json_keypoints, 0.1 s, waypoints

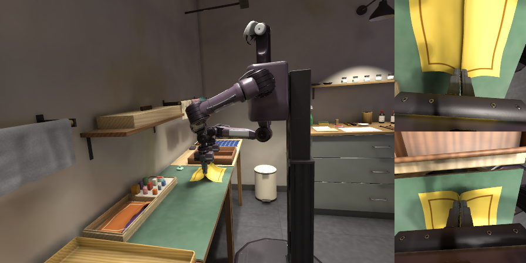R 407 -230 54, 0 0 -100, -100 -1 0, 2. L 406 -23 55, 0 0 -100, -100 -1 0, 3. Base. Camera 81 1219 519, 27 -95 -17, -96 -26 -7
{"right": {"points": [407.2, -230.9, 174.1, 418.0, -230.3, 54.1, 395.6, -230.6, 54.2]}, "left": {"points": [405.9, -23.0, 175.0, 394.5, -23.5, 55.1, 417.0, -23.4, 55.0]}, "base": [0.0, 0.0, 0.000]}

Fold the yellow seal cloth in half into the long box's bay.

{"right": {"points": [408.5, -226.8, 216.2, 421.0, -226.0, 96.3, 397.6, -226.3, 96.2]}, "left": {"points": [407.3, -19.2, 217.2, 396.3, -19.1, 97.1, 419.6, -18.9, 97.2]}, "base": [0.0, -0.3, 0.000]}
